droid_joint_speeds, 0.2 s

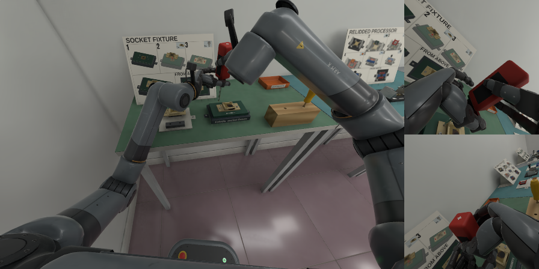R joints 70 50 -35 112 -151 90 -47, 635 -40 238, 73 54 -42, 59 -81 0, 36, tips 18 19 124, 26 71 124, 6 72 125, -15 71 121. L joints 34 16 -9 105 -150 49 -97, 651 -31 175, 38 -91 -15, -92 -38 0, 53, tips 17 2 123, 28 -91 125, 6 -44 75, -13 -40 67. Torso joints 527. Base. Camera 131 6 402, 69 5 -73, 7 -100 0

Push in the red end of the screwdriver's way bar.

[0.00, 0.00, 0.00, 0.00, 0.00, 0.00, 0.00, 0.78, 0.000, 0.000, 0.000, 0.000, 0.000, 0.000, 0.000, 0.000, 0.000, 0.000, 0.000, 0.000, 0.03, 0.04, 0.02, -0.08, 0.09, -0.05, -0.05, 0.48, 0.000, 0.000, 0.000, 0.000, 0.000, 0.000, 0.000, 0.000, 0.000, 0.000, 0.000, 0.000, 0.000, 0.000, 0.000, 0.00]
